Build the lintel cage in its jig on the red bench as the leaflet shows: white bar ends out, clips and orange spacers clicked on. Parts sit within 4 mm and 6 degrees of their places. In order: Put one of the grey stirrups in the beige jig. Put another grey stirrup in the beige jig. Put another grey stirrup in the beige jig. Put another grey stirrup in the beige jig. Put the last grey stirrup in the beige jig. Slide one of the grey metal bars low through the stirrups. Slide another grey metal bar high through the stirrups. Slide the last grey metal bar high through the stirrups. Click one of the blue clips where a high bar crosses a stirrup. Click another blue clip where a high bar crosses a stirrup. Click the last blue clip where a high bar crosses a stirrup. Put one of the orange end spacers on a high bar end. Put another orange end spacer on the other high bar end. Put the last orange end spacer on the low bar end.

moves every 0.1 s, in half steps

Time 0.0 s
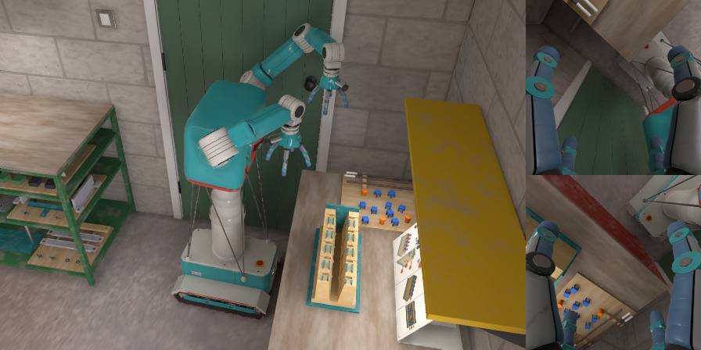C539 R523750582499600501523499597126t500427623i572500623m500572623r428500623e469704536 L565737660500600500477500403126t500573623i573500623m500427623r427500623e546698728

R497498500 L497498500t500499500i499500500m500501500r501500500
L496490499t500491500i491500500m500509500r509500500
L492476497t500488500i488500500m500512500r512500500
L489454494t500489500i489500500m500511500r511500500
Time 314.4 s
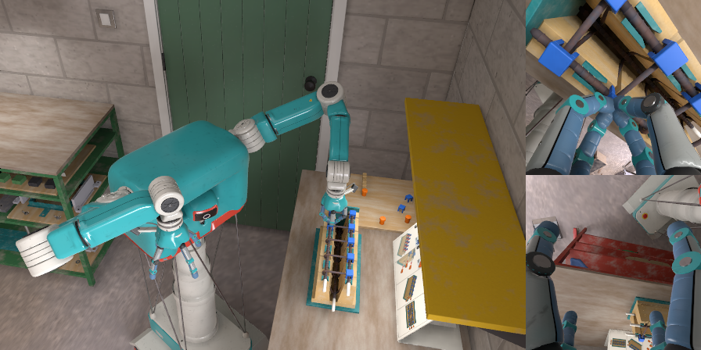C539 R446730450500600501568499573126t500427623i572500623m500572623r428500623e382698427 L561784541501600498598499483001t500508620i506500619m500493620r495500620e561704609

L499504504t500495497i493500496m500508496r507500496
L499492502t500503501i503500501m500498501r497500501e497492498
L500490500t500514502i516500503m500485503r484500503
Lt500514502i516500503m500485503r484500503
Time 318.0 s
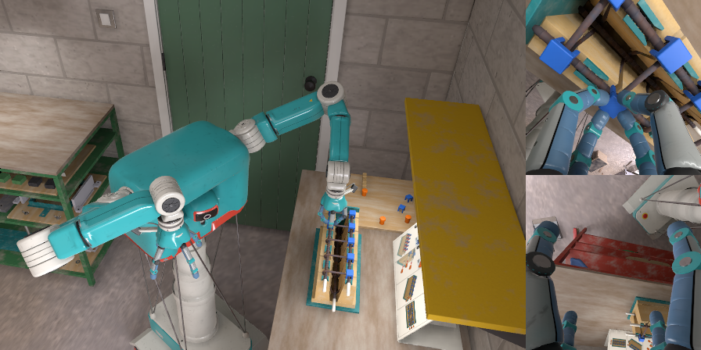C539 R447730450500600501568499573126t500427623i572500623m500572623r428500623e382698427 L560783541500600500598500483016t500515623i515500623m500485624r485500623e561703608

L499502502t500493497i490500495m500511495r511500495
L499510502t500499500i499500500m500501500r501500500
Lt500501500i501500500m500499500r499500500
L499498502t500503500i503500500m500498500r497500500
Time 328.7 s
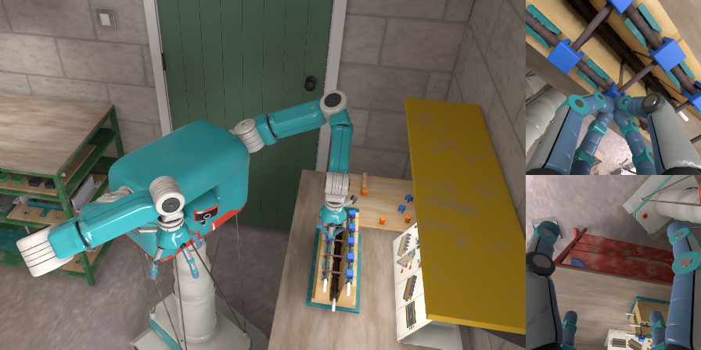C539 R447730450500600501568499573126t500427623i572500623m500572623r428500623e382698427 L558782524500600499599499483003t500509621i507500621m500492621r493500621e562703593

L499512502t500500501i499500500m500501499r501500499
L500518503t500499500i499500500m500501500r501500500
L501524506t500495498i493500497m500508497r508500497
L501524506t500491494i486500492m500514492r514500492
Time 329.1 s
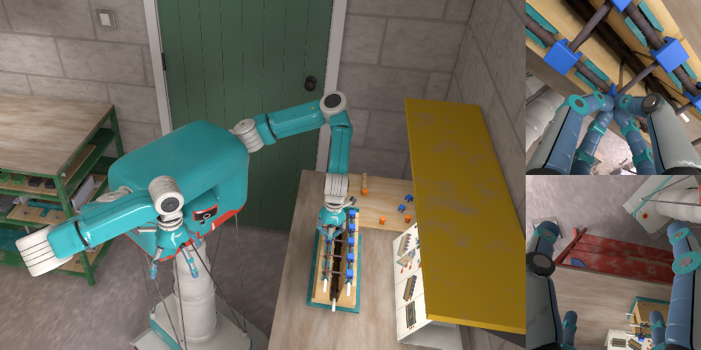C539 R446730450500600501568499573126t500427623i572500623m500572623r428500623e382698427 L557783524501600498599499483004t500510622i508500621m500492621r493500621e562704593

L501524506t500489493i484500490m500517490r517500490
Lr515500491
hold
L499520507i487500492m500515492r513500492
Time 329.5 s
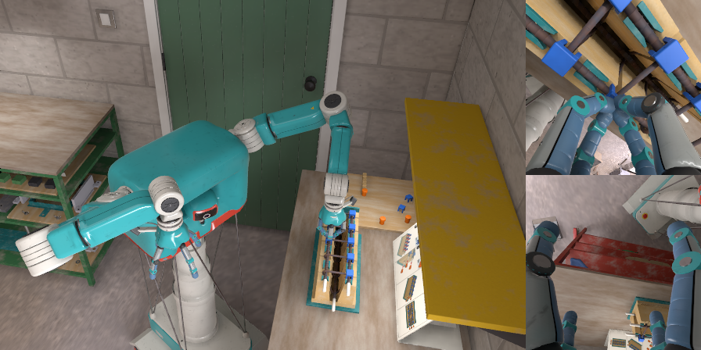C539 R446730450500600501568499573126t500427623i572500623m500572623r428500623e382698427 L558783524501600498599498483002t500509621i505500620m500493620r495500620e562704593

L499506504t500494497i492500495m500510495r508500495
L499492502t500502500i503500500m500499500r497500500
L499490502t500513502i516500503m500485503r484500503
Lt500514502i516500503m500485502r484500503
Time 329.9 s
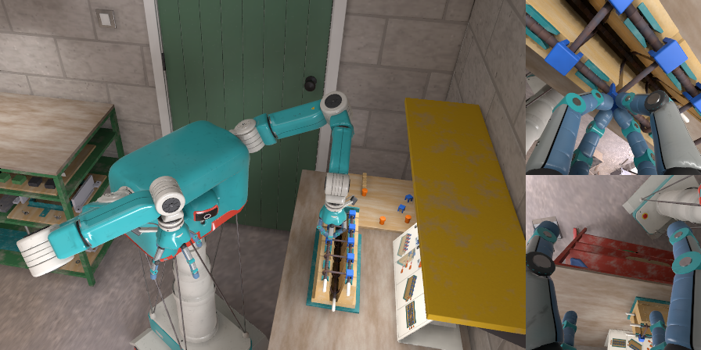C539 R447730450500600501568499573126t500427623i572500623m500572623r428500623e382698427 L558783524500600499599499483016t500516622i513500622m500487622r487500622e562704593

hold
Lr493500501
hold
hold
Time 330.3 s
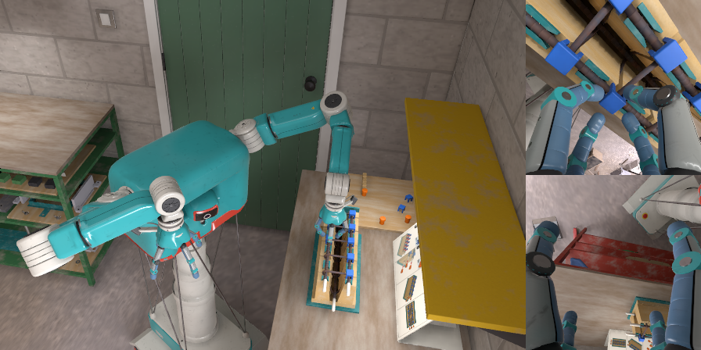C539 R447730450500600501568499573126t500427623i572500623m500572623r428500623e382698427 L558783524500600499599499483032t500523623i522500623m500478623r478500623e562704593

L499504502
L499512502
hold
hold
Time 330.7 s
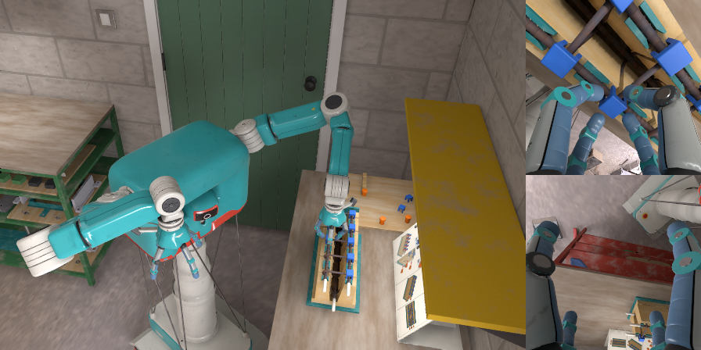C539 R447730450500600501568499573126t500427623i572500623m500572623r428500623e382698427 L558784524500600499599499483032t500523623i522500623m500478623r477500623e563705592

L499498502
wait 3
L497498500
L497500500t500496500i495500500m500504500r505500500
Lt500495500i494500500
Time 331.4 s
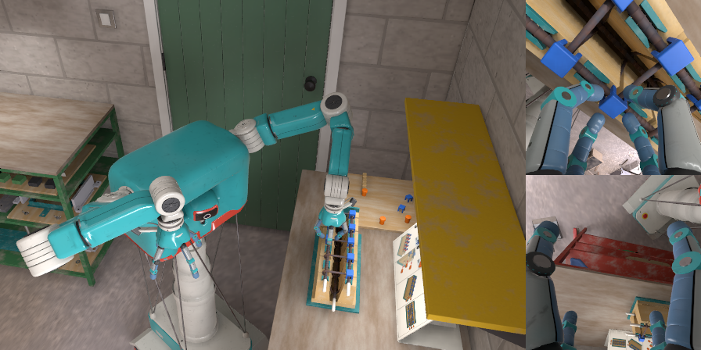C539 R447730450500600501568499573126t500427623i572500623m500572623r428500623e382698427 L557785524501600499599499483031t500522623i522500623m500478623r478500623e563705592

Lt500495500m500504500r506500500
Lt500495500i494500500m500505500r506500500
Lt500495500i494500500r506500500
Lt500495500i498500499m500505500r502500499
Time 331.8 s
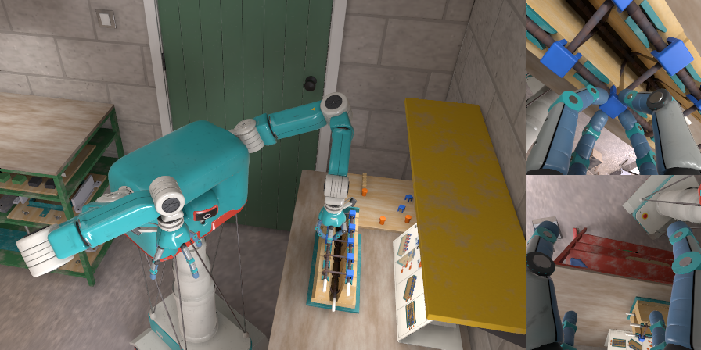C539 R447730450500600501568499573126t500427623i572500623m500572623r428500623e382698427 L557785524501600499599499483020t500516623i516500624m500483623r483500624e563705592

Lt500498499i495500498m500504499r505500498
Lt500493496i487500493m500511494r513500493
Lt500489493i480500489m500518490r520500489
Lt500487493i478500488m500520489r522500488
Li479500488m500519489r521500488
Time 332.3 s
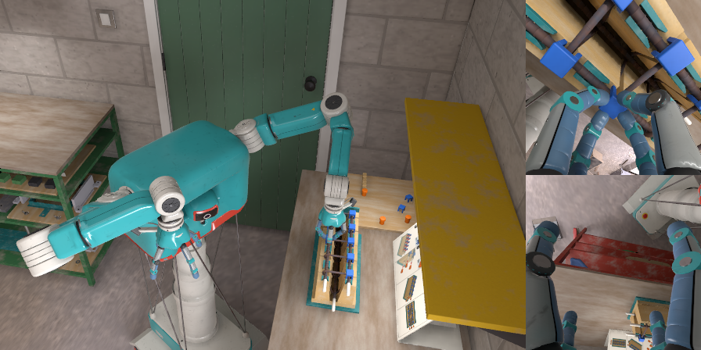C539 R447730450500600501568499573126t500427623i572500623m500572623r428500623e382698427 L557785524501600499599499483017t500514622i515500623m500484623r485500623e563705592

L499494502
L499492502
L499490502
L497488500
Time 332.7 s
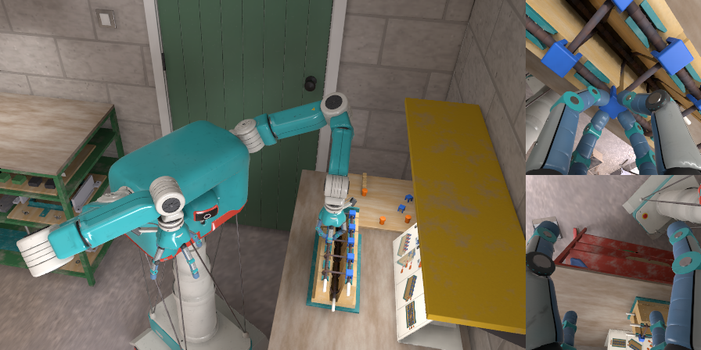C539 R447730450500600501568499573126t500427623i572500623m500572623r428500623e382698427 L557784524500600499599500483017t500514623i515500623m500484623r485500623e563704592

L497488500
hold
hold
hold
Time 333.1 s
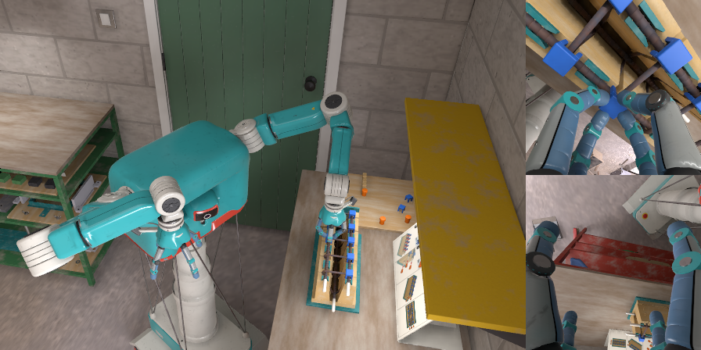C539 R447730450500600501568499573126t500427623i572500623m500572623r428500623e382698427 L557783524500600499599499483017t500515623i515500623m500485622r485500623e562704592

L499502502t500494497i489500495m500509496r511500495
L499510502t500499500i499500500m500501500r501500500
Lt500502500i501500500m500499500r499500500
L499498502t500503500i503500500m500498500r497500500
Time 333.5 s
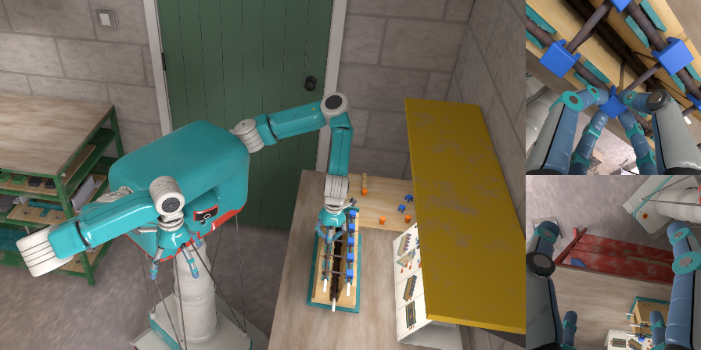C539 R447730450500600501568499573126t500427623i572500623m500572623r428500623e382698427 L557785524501600499599499483020t500516623i517500624m500483623r483500624e563705592

L499482502t500504499i503500499m500497499r497500499
L502462504t500499500i499500500m500501500r501500500
L514454511503496500500t500504500i506500500m500495500r495500500
L528454522506490499500t500504500e491480518
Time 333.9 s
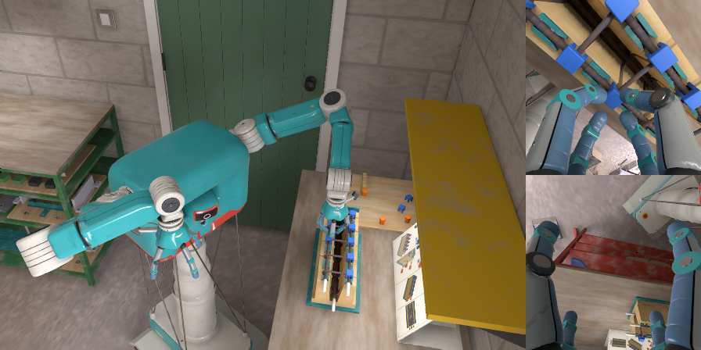C539 R446730450500600501568499573126t500427623i572500623m500572623r428500623e382698427 L560777526501600501599499485026t500519623i520500624m500480623r480500623e562703594

L549462535510484497500t500505500
L566468549511478496500
L577478560510474497500
L580488567508472499500
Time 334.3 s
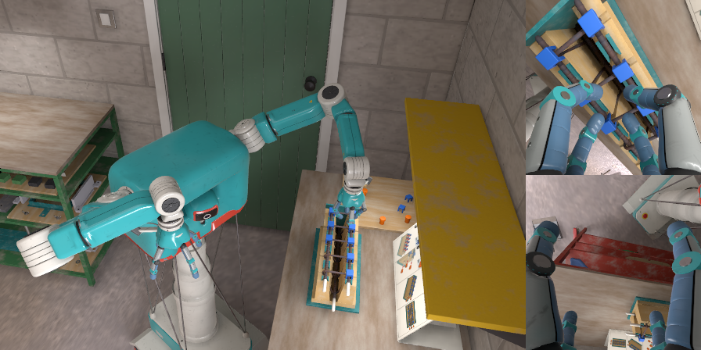C539 R447730450500600501568499573126t500427623i572500623m500572623r428500623e382698427 L575772537502600508600498503032t500523623i523500624m500477623r477500623e561701601

L576502572504470498500
L571516575497470498500
L566528579491470498500e495518562
L561534578488470499500e492520562
